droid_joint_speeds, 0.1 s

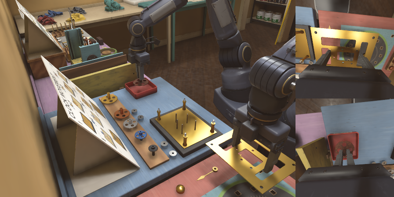R joints -10 22 -34 92 -7 62 -20, 447 -378 78, 0 0 -100, -2 100 0, 11. L joints -44 22 -45 101 -5 63 4, 431 208 105, 0 0 -100, -1 100 0, 88. Torso joints 454. Base. Camera 835 442 553, -38 -74 -55, -87 48 -5

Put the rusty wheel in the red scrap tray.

[0.05, 0.05, 0.00, 0.01, 0.03, -0.06, 0.00, 1.00, 0.00, 0.00, 0.00, 0.00, 0.00, 0.00, 0.00, 0.29, 0.000, 0.000, 0.000, 0.00]
